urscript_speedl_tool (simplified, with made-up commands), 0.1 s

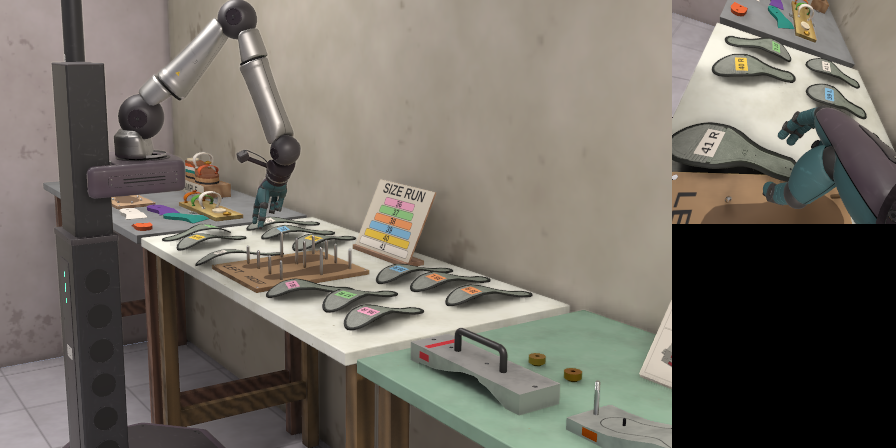R -206 491 2357, -21 97 -9, -17 5 98, 58, tips 15 10 124, 24 83 125, 6 83 126, -10 40 66, -21 39 60. Base. Camera 601, 0 21 98, 100 0 0

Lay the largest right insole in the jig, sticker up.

speedl(in_tool([0.005, 0.046, 0.115, 0.18, -0.03, -0.27]), a=5)
rq_move(102)
set_thumb([0.000, 0.000, 0.000])
set_index([0.000, 0.000, 0.000])
set_middle([0.000, 0.000, 0.000])
set_ring([0.000, 0.000, 0.000])
set_little([0.000, 0.000, 0.000])
set_base([0.000, 0.000, 0.00])
